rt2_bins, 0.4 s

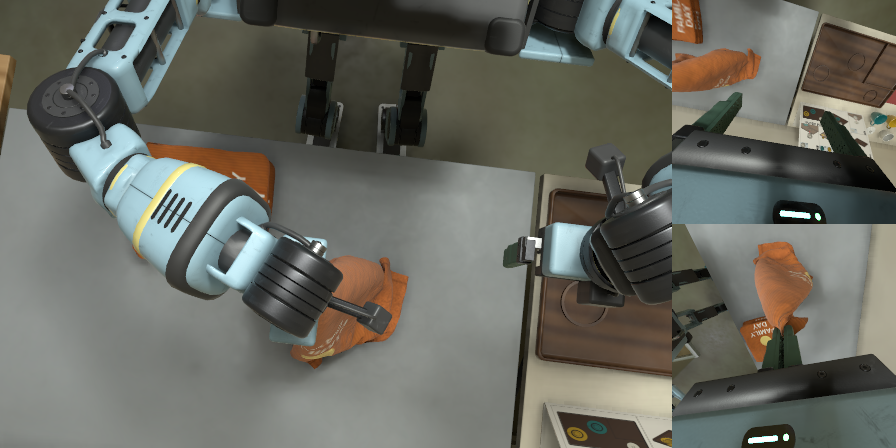R 505 -53 1197, 1 0 -100, 100 0 1, 3. L 441 228 1295, 2 0 -100, 0 100 0, 110. Base. Camera 509 -16 2002, -11 -1 -99, -12 99 0

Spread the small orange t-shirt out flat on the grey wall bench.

0 128 128 154 128 128 128 253 128 128 155 128 128 128 0 128 128 128
